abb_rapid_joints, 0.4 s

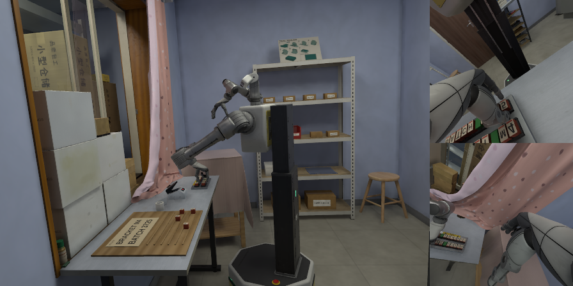R joints 87 90 -41 133 -84 93 -114, 407 -242 483, 0 0 -100, 100 0 0, 104, tips 9 -10 133, 25 112 135, 7 113 135, -11 113 131. L joints 53 29 -64 102 97 -91 -84, 451 28 47, -1 1 -100, 95 32 -1, 17, tips 15 -27 134, 17 -74 135, 7 -47 78, -11 -44 70. Torso joints 732. Base. Camera -474 1725 598, 43 -89 -14, -90 -42 -7
T_ROB_R: MoveAbsJ [87.2,90.2,-41.2,132.8,-84.4,92.9,-113.7], vmax, fine, tool0;
T_ROB_R: g_MoveTo 103.7;
T_ROB_R: Set_thumb [8.8,-10.0,133.1];
T_ROB_R: Set_index [24.9,112.3,134.9];
T_ROB_R: Set_middle [6.5,112.7,135.3];
T_ROB_R: Set_ring [-11.4,113.1,131.3];
T_ROB_L: MoveAbsJ [53.3,29.1,-64.5,101.5,97.5,-90.6,-83.5], vmax, fine, tool0;
T_ROB_L: g_MoveTo 17.3;
T_ROB_L: Set_thumb [14.7,-27.3,134.3];
T_ROB_L: Set_index [16.7,-74.4,135.3];
T_ROB_L: Set_middle [7.1,-47.1,78.3];
T_ROB_L: Set_ring [-10.7,-43.8,69.8];
Set_torso [731.5];
Set_base [0.0,0.0,0.0];

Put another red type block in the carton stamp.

T_ROB_R: MoveAbsJ [87.1,90.2,-41.2,132.8,-84.4,92.8,-113.7], vmax, fine, tool0;
T_ROB_R: Set_thumb [8.8,-9.9,133.1];
T_ROB_L: MoveAbsJ [57.4,30.0,-62.5,103.9,102.1,-92.0,-79.7], vmax, fine, tool0;
T_ROB_L: Set_thumb [14.6,-27.4,134.3];
T_ROB_L: Set_index [16.5,-74.4,135.8];
T_ROB_L: Set_middle [7.0,-47.3,80.1];
T_ROB_L: Set_ring [-10.8,-43.7,70.3];
Set_base [0.1,0.0,0.0];
